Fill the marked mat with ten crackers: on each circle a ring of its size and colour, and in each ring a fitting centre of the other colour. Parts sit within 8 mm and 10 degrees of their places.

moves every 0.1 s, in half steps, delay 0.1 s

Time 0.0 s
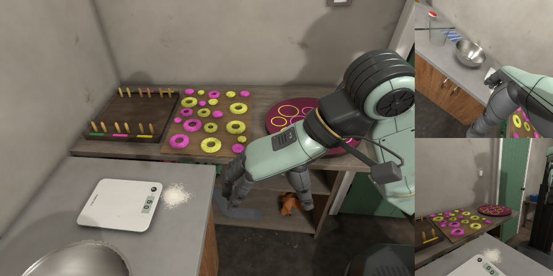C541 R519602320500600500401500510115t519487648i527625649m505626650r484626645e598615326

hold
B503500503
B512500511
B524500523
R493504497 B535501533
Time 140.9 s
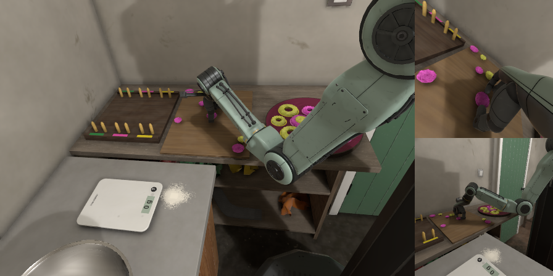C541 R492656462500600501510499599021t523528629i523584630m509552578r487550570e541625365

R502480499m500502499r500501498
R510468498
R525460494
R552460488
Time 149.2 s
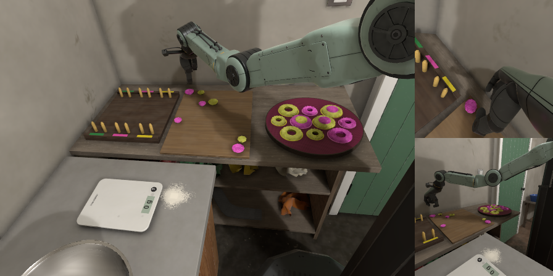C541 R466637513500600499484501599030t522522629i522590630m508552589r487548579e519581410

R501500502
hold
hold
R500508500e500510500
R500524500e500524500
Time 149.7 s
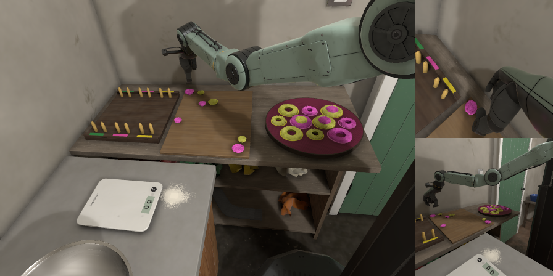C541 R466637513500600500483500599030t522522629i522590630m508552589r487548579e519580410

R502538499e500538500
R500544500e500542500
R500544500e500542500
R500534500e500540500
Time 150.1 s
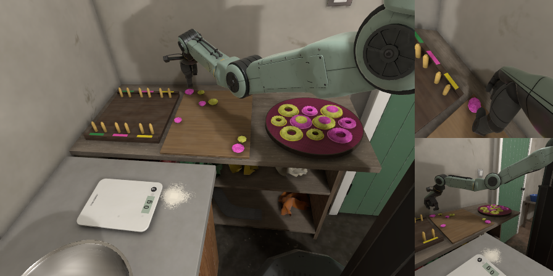C541 R466645513500600500483500599030t522522629i522590630m508552589r487548579e519587410

R500516500e500524500
hold
hold
hold
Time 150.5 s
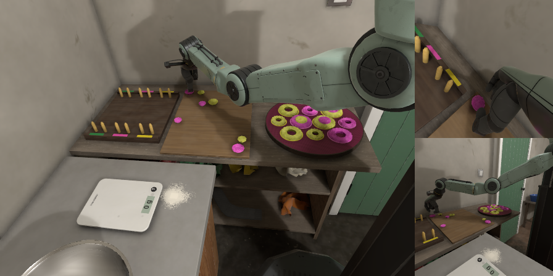C541 R466649513500600500483500599030t522522629i522590630m508552589r487548579e519593410

hold
R502516499502502499500
R502528499
R502528499
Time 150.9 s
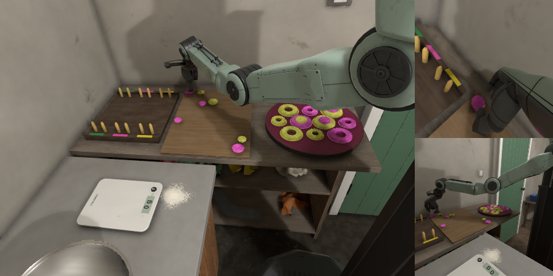C541 R466651513500600500484500599030t522522629i522590630m508552589r487548579e519593410

R501518502500500500500
R500514500
R500508500
hold
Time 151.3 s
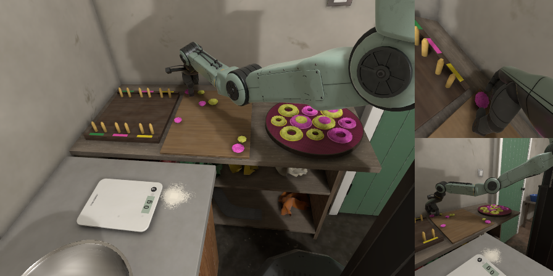C541 R466656513500600500484500599030t522522629i522590630m508552589r487548579e519593410

hold
hold
Rt500504500i500496500
Rt501507500i501493500
Rt500510500i501490500
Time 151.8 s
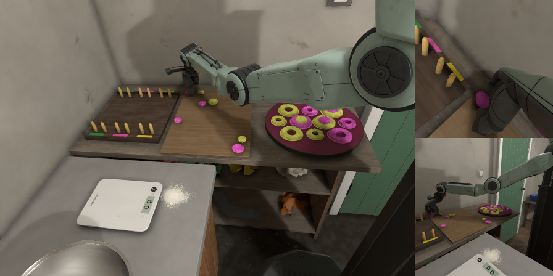C541 R466656513500600500484500599029t522523629i522589630m508552589r487548579e519593410

Rt500510500i501490500
Rt500499500i500499500
Rt501500498i501498498m500500499r500500499
Rt501501498i501497498m500500496r500500497
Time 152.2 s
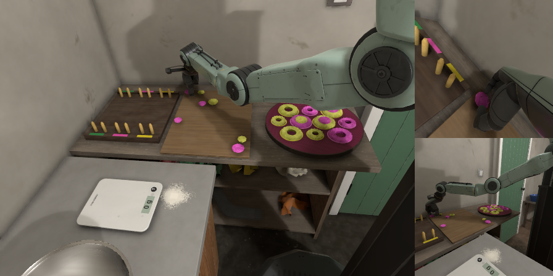C541 R466656513500600500484500599021t522528630i522583632m508552589r487548579e519593410

Rt501504499i501496499r500500496
Rt500505499m500500496
Ri500495499m500500496r500500497
Rt500505498i500494498r500500497
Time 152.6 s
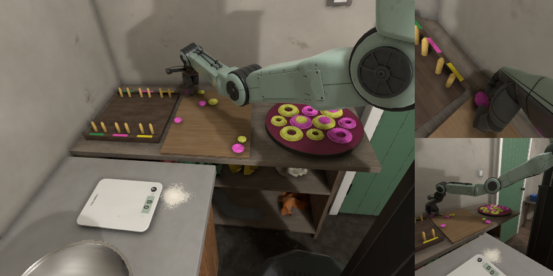C541 R466656513500600500484500599021t522528629i523583630m508552585r487548576e519593410

Rt501506498m500500496r500500497
Rm500500496r500501497
Rr500501497
R500498500m501500497r500501497
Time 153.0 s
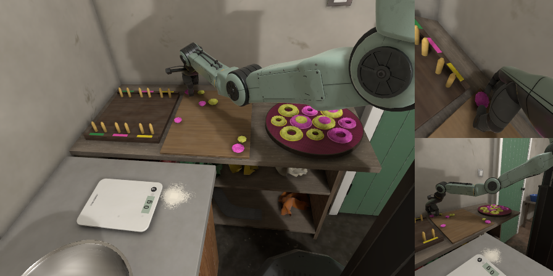C541 R466656513500600500484500599021t523528629i523583630m508552580r487548572e519593410

R500492500
R500484500m500501498r500501498
R504472495
R514458488500502500500
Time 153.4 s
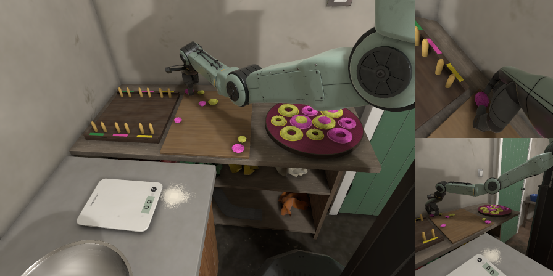C541 R466654513500600500484500599021t523528629i523583631m509553577r487550569e519593410

R524458478t500505498i501493498m500501499r500502499
R536470467500502500500
R544480462
R550484457497504500500
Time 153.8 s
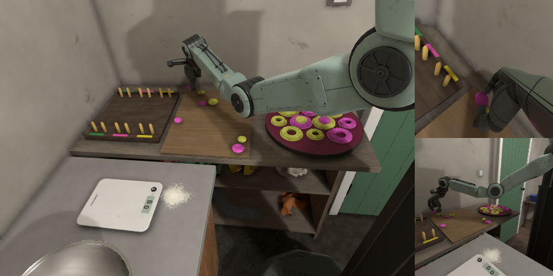C541 R472646509500600501486499599022t523528629i523583631m508554576r487552568e523603405

R559488451
R567494446499504498500
R577500439499504498500
R583500434497504500500
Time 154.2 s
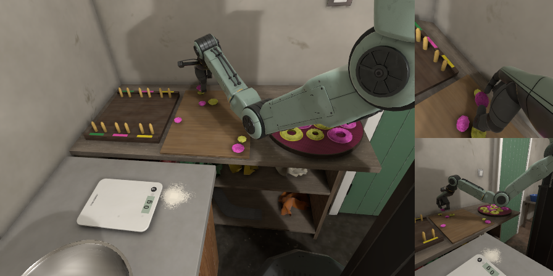C541 R484643498500600501488499599022t523528629i523583631m508554576r487552568e531616396

R589502435497504500500
R591502438497504500500
R593502442496504498500
R595500443496506498500
